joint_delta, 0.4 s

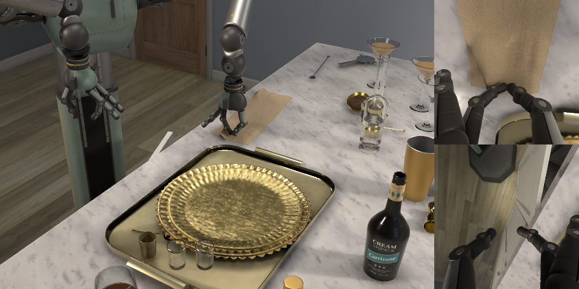R joints 122 32 -113 126 -70 18 126, 422 -132 171, 0 -1 -100, 57 82 -1, 36, tips 0 -28 145, 23 103 129, 0 26 146, -23 102 129. L joints -61 132 34 112 -52 6 -2, 472 330 27, 0 0 -100, 85 53 0, 0, tips 0 10 145, 23 -95 135, 0 -5 147, -23 -96 135. Torso joints 815. Camera 1801 -417 861, -77 40 -50, 46 89 0

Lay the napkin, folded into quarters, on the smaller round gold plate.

R500500500500500500500501t500500500i500500500m500501501r500500500 L514496499505492507500527t500514500i500492494m500483500r500495495
